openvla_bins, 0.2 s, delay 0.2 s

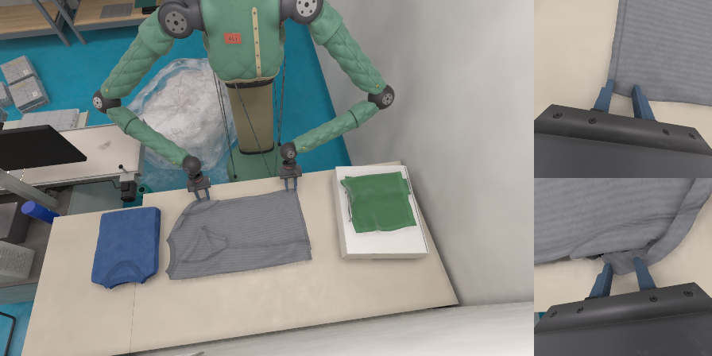R -325 103 1412, 13 78 62, -97 22 -8, 37. L 125 54 1423, 10 88 46, -99 13 -4, 32. Base. Camera 1313, -3 -46 -89

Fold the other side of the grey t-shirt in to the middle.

128 129 129 128 128 128 86 128 129 129 128 128 128 75 128 128 128
